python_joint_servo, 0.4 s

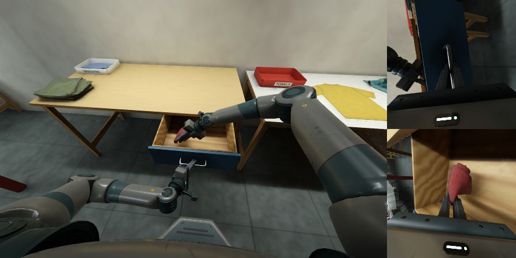R joints 86 11 -124 83 -54 17 43, 610 137 709, 1 67 -74, -1 -74 -67, 9. L joints 30 34 -92 129 -34 -76 -1, 468 34 696, 84 -32 -44, -46 0 -89, 12. Torso joints 631. Base. Head 5 48. Camera 135 7 1354, 66 6 -75, 9 -100 0
right.servo_j([1.497, 0.186, -2.159, 1.446, -0.942, 0.304, 0.754])
right.gripper.move(0.009)
left.servo_j([0.516, 0.598, -1.605, 2.249, -0.590, -1.332, -0.023])
left.gripper.move(0.012)
torso.move(0.631)
base.move(0.000, 0.000, 0.000)
head.move(0.089, 0.838)

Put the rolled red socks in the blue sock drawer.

right.servo_j([1.481, 0.194, -2.156, 1.441, -0.945, 0.303, 0.741])
right.gripper.move(0.005)
left.servo_j([0.513, 0.603, -1.608, 2.258, -0.594, -1.336, -0.024])
left.gripper.move(0.000)
